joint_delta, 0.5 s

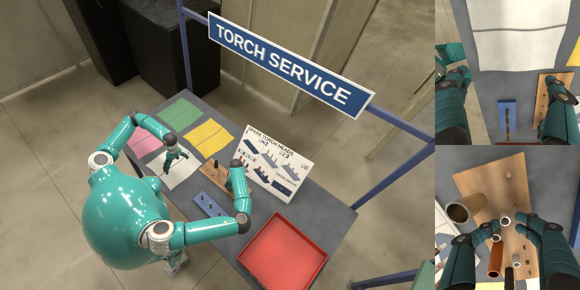R joints 78 54 -69 89 85 -85 -119, 506 -206 895, 0 0 -100, -99 17 0, 25, tips 0 -22 145, 12 20 146, -12 21 147. L joints 82 50 -58 123 -88 99 84, 341 94 988, -1 -1 -100, 100 -10 -1, 126, tips 0 75 145, 12 -74 147, -12 -74 147. Torso joints 483. Base. Camera 6 -566 2166, 41 41 -82, 70 -71 0

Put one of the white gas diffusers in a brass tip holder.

R495498498498496505499499t500499500i500500500m500500500 B500500500
